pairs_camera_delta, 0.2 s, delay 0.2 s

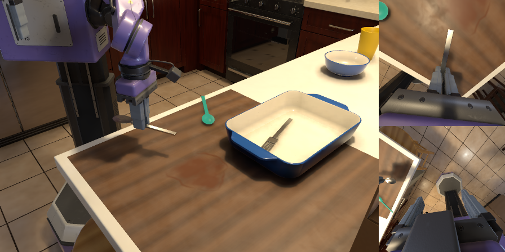R -429 -215 716, 1 84 55, -99 -4 9, 94. L -115 -10 751, 1 84 55, -41 50 -76, 10. Camera 1398, -1 -84 -55

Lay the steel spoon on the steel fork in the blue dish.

R: position x=+0 y=+0 z=+0 | L: position x=+86 y=-21 z=-3 rotation rx=-0.2 ry=-16.5 rz=-10.6 grip=-4
